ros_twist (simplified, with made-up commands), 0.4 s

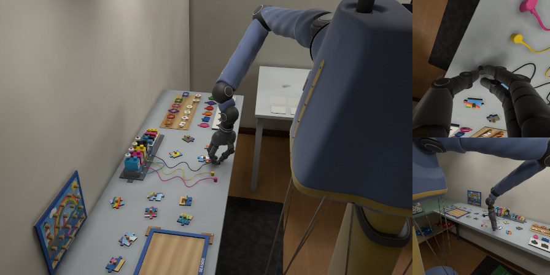R 439 -416 828, 17 -14 -98, 86 50 8, 5, tips 0 -16 176, 15 15 178, -15 9 178. Base. Camera 265 1012 1842, 14 -84 -53, -99 -17 1

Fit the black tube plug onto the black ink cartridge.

twist: {linear: {x: 0.000, y: -0.001, z: 0.024}, angular: {x: 0.00, y: 0.00, z: 0.00}}
gripper: {position: 0.000}
thumb: {thumb_x: 0.000, thumb_y: 0.047, thumb_z: -0.030}
index: {index_x: 0.000, index_y: -0.049, index_z: -0.026}
middle: {middle_x: 0.000, middle_y: -0.040, middle_z: -0.024}
cmd_vel: {linear: {x: 0.000, y: 0.000}, angular: {z: 0.000}}
